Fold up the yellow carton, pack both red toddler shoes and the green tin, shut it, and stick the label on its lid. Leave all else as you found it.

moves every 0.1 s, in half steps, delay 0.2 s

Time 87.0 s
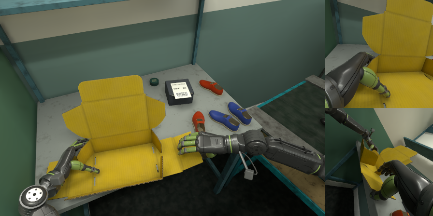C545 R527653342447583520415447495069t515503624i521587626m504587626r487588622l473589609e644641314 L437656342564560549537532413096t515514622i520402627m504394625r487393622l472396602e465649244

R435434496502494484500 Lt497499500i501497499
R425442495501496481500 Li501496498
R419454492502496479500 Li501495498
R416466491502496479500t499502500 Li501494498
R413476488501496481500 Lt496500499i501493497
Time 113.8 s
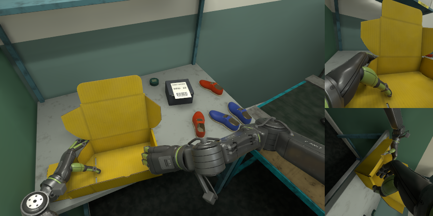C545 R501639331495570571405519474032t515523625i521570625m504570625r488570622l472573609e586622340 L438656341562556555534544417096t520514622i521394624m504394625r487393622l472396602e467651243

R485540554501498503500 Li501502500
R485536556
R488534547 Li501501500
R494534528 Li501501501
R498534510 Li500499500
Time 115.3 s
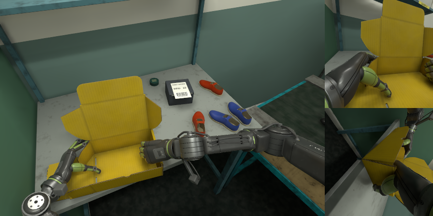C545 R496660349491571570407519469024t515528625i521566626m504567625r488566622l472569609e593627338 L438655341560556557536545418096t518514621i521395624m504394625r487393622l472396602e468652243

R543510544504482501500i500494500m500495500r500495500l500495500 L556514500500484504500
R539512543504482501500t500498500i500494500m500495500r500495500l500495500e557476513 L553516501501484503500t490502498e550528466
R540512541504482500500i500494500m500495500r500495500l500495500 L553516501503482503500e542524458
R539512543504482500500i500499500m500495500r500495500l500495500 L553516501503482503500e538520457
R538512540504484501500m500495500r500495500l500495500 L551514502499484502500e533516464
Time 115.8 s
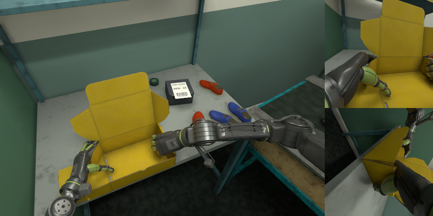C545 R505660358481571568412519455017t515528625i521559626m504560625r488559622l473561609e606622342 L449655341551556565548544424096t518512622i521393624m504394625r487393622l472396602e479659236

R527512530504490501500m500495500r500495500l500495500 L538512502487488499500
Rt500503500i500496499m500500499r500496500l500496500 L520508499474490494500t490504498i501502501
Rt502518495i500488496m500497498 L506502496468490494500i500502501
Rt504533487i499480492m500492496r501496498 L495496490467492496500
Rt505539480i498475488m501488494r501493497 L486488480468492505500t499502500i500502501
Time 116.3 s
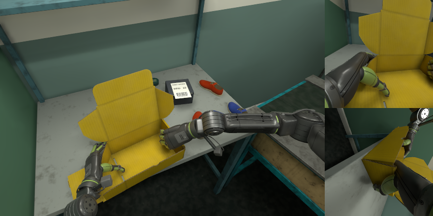C545 R510660363474571565417518447013t515529625i521559626m504556625r487552622l472554609e615617344 L457656341545563563559532426096t513512621i522393624m504394625r487393622l472396602e484661230

Ri498475488 L479484471470492512500t505499502i500501500
Rt505536481i498476489m501490495r501494497l500498500 L482486474473496513500t506498502
Rm500490495r501493497 L488490482478500513500t505497502i499499500
L495492490482502512500
Rr501494497 L501492496483506511500
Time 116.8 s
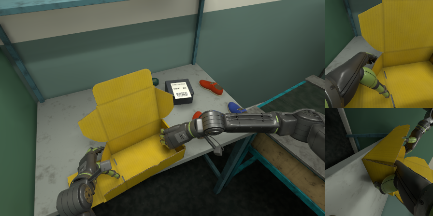C545 R510660364474571566417519447003t516536623i521555625m505553624r488551621l472552609e615616344 L453655334537581545562515423096t513514622i522395624m504394625r487393622l472396602e478659233

L501494498484506509500
L499494497483506511500
L501494496482506512500
L503494497482508512500
L503494497480510512500
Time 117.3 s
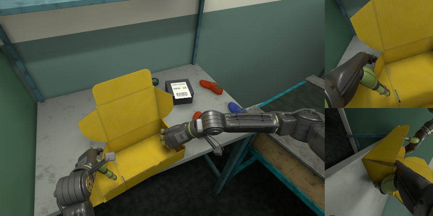C545 R510660364474571566417519447003t515535623i521554625m504553624r488550621l472551609e615616344 L452654332529591530557508418096t515512623i521394624m504394625r487393622l472396602e471655237

L503494499480510514500
L503494499480508514500
L505494498480508514500
L505492498480508514500
L503492497480510514500
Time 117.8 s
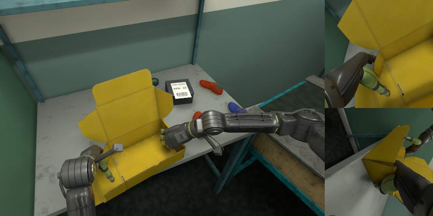C545 R510660364474571566417519447003t515535623i521554625m504553624r488550621l472551609e615616344 L452653331519598510550499413096t515512623i521394624m504394625r487393622l472396602e465650242

L504490495479510515500
L505486491481506516500
L506474485491502512500
L506458479503496510500i501500500
L509444465515490512500
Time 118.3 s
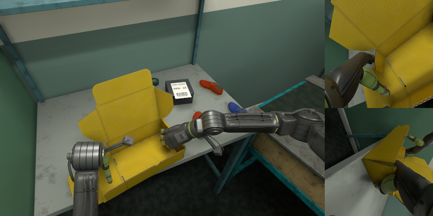C545 R510660364474571565417519447003t515535623i521554625m504553624r488550621l472551609e615616344 L453650328505600492545490411096t515512623i521394624m504394625r487393622l472396602e461644248

L512438453522484515500
L515454446524482516500
L515470444526480516500
L515480444525480518500
L516484448523482518500
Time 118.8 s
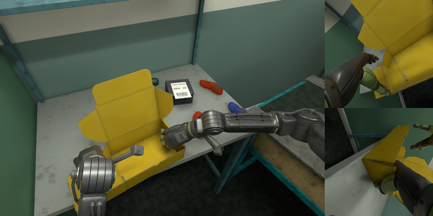C545 R510660364474571566417519447003t515535623i521554625m504553624r488550621l472551609e615616344 L455637317493599509556511418096t515512623i522394624m504394625r487393622l472396602e459645243

L512490470515490510500
L504496491
Rt504536481m501490495r501494497
hold
hold
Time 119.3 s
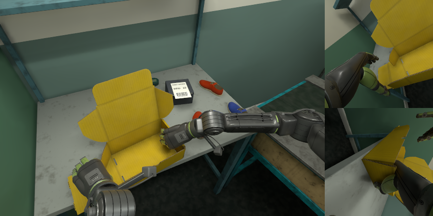C545 R510660364474571566417519447003t515535623i521554625m504553624r488550621l472551609e615616344 L457634309482596522562529427096t515512623i522394624m504394625r487393622l472396602e461650231

hold
L501500503
hold
L501500503
Ri499478489m499489494
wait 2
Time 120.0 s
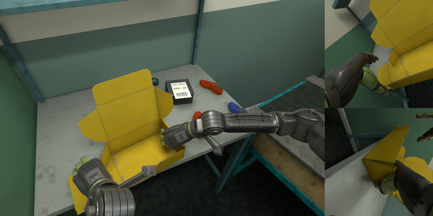C545 R510660364474571566417519447003t515535623i521554625m506553624r488550621l472551609e615616344 L457634309482596522562528427096t515512623i522394624m504394625r487393622l472396602e461650231

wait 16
Rt503536482
hold
hold
hold
hold
Rm502489493
hold
hold
hold
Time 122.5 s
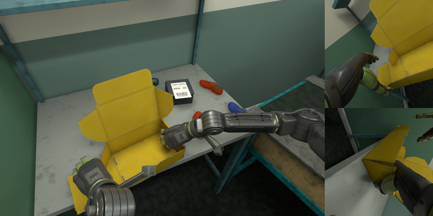C545 R510660364474571565417519447003t515535623i520554625m502552624r488550621l472551609e615616344 L457635309482596522562528427096t515512623i522394624m504394625r487393622l472396602e461650231

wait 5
L501524496499488502500t500488501i499512501m500508500r500508500l500506503
Rm504488493 L500550494499476502500t500484501i499516501m500512500r500512500l500509505
L501556496500474500500t500485501i500514501m500512500r500512500
L496548505499476497500t500495500i500505500m500512500r500512500l501506503
L484532526493480491500t500496500i500504500m500505500r500505500l501507503
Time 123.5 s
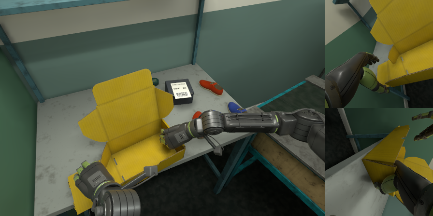C545 R510660364474571565417519447003t514535623i520554625m501552624r488550621l472551609e615616344 L457640309479596520568528432084t515502624i521405625m504401625r488400622l472401605e464652229

L476516544487484484500m500505500r500505500l500503501
L480506552485492483500t500491500i500503500m500501500l500504501
L489504550487502484500t501483499i500506500m500503499r500505500l500504501
L502504544489514485500t501500500i500499500m500501500r500501500l500501501
L514504542489522485500t501504500i500498500
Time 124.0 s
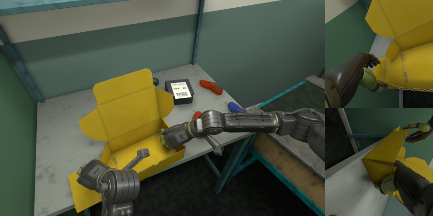C545 R510660364475571565417519447003t514535624i520554625m502552624r488549621l472551609e615616344 L453648316487599509580516443067t514494624i521413625m504411625r488411622l472409608e468653239

L526504538492524488500t502509500
L538502536495524492500t503506500
L546500535497522497500
L552500533500518500500
L554500532500518500500
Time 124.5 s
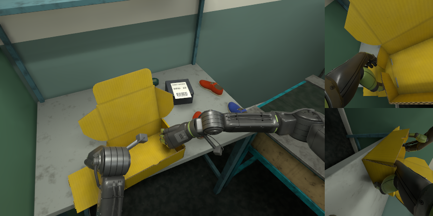C545 R510660364475571565417519447003t514535624i520554625m502552624r488549621l472551609e615616344 L458650327500600500569500428066t514493624i521413625m504412625r488413622l472410609e469649250

L550498530500518500500t503501500
L533498519i501501500
hold
Lt501500500
hold
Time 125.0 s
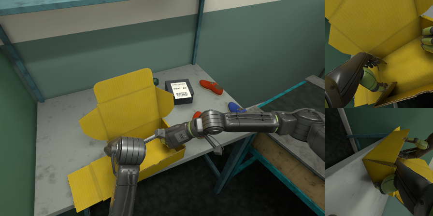C545 R510660364474571565417519447003t514535624i520554625m502552624r488549621l472551609e615616344 L470650335500600499557500418068t516495624i521413625m504412625r488413622l472410609e473648256

hold
Lt500499500
Rt503536481m503488492r500496498
L501496498t499499500i500499500
hold
L501498498
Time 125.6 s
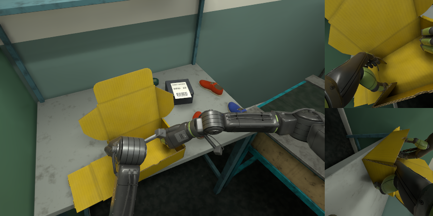C545 R510660364474571565417519447003t514535624i520554625m502552624r488549621l472551609e615616344 L470650335500600499558500418066t516494624i521414625m504412625r488413622l472410609e473649256

Lt499501500
hold
Lt499514500i501486500m500489500r500488500l500490496
L497498501t500519498i501480498m500485500r500485500l500489495
Lt500520496i501481497r500487500l500490495
Lt500514495i500488496
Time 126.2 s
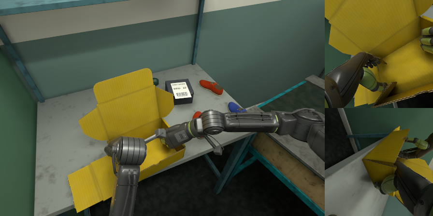C545 R510660364475571565417519447003t514535623i520554625m503552623r487550621l472551609e615616344 L470650335500600499558500418071t515496625i521410626m504410625r488410622l472408608e473649256

Lt500508497r500498500
Lt500502499i499498499l499496498
Lt501498501i499501501
Lt501496502i500504502
Lt501494502i500505502
